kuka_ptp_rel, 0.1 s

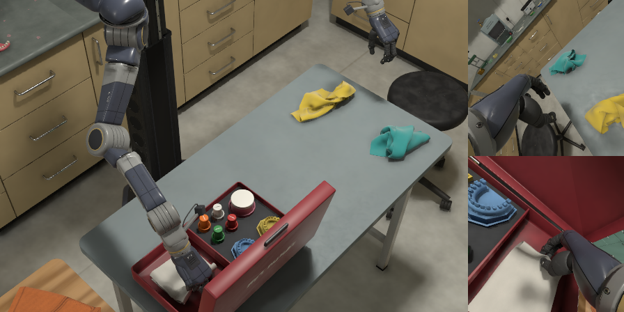R joints 57 49 -57 51 49 -53 -18, 573 -460 834, -9 1 -100, 100 -3 -9, 0, tips 16 44 122, 25 57 125, 6 56 125, -10 43 56, -22 42 51. L joints 87 70 -82 77 83 -59 -26, 482 500 983, 0 0 -100, -98 18 0, 39, tips 15 -20 124, 23 -74 125, 6 -74 125, -10 -40 66, -21 -39 60. Torso joints 654. Base. Camera 1255 -1076 2353, -45 50 -74, 74 67 0

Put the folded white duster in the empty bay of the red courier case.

R: PTP_REL {A1 -1.91, A2 1.02, A3 0.64, A4 -2.66, A5 0.76, A6 0.86, A7 -0.53}
L: GRIP(39.8)
